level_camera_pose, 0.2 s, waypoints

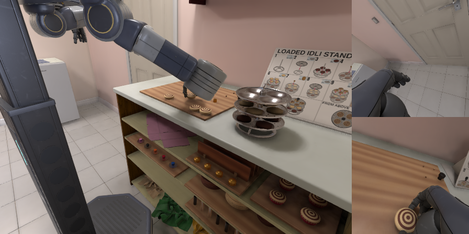R 79 306 892, -10 97 24, 93 0 37, 29, tips 15 16 124, 15 76 126, 7 44 69, -10 41 61, -21 40 55. L -578 63 1188, 0 100 0, -1 0 -100, 96, tips 15 12 123, 21 -106 124, 4 -106 125, -13 -107 122, -28 -104 102. Base. Camera 1230, 0 44 90, 100 1 0
R520576473490597524593500537029t500500500i500500500m500500500r500500500l500500500 L355516547500600500499500400096t500500500i500500500m500500500r500500500l500500500 B500500500

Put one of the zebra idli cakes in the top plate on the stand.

R521567472490597524593500537014t500506499i501495499m500500498r500500499l500500499
